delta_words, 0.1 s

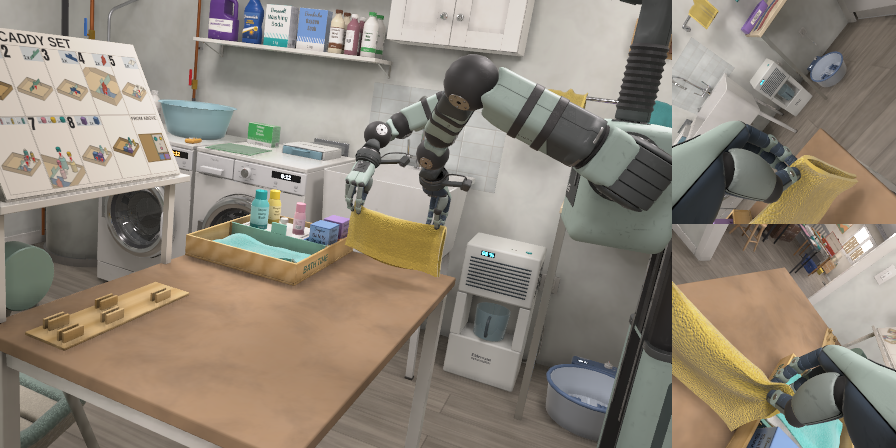R 95 320 1409, 0 100 1, -42 0 -91, 0, tips 15 38 102, 19 50 105, 1 45 103, -8 36 47. L 281 321 1331, 0 100 0, -43 0 -90, 0, tips 13 -37 102, 18 -50 105, 3 -50 105, -10 -44 102. Base. Camera 480, 3 25 97, 99 -12 0

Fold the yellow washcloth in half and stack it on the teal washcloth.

R right 4 up 16 away 9 tipaway 0t503527483i497481492m503489493r500500500 L right 4 up 16 away 7t505472482i499522490m501511495r500500500 B500500500
